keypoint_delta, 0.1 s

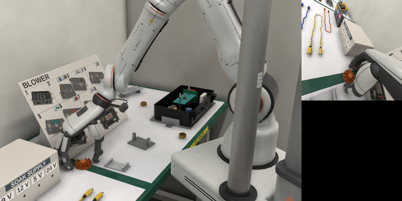R -224 611 1007, 0 100 0, -93 0 -37, 64, tips 21 24 176, 34 109 178, 9 109 178, -14 57 94, -30 56 85. Camera 632, 0 37 93, 100 0 0

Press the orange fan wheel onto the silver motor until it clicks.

R500500500496499498504499502t500502500i500498500m500498500r500500500l500500500
